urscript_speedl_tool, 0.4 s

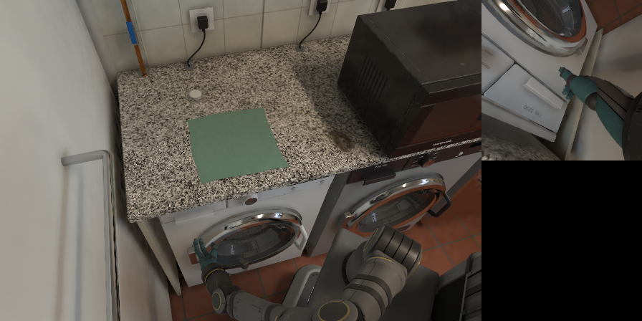R -119 902 401, -37 -29 88, -29 94 18, 0, tips 54 80 67, 19 68 88, 4 71 93. Camera 1688, 0 80 60, 100 0 0

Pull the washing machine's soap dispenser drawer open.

speedl(in_tool([0.017, 0.026, 0.034, 0.00, 0.00, 0.00]), a=5)
rq_move(255)
set_thumb([0.000, 0.000, 0.000])
set_index([0.000, 0.000, 0.000])
set_middle([0.000, 0.000, 0.000])
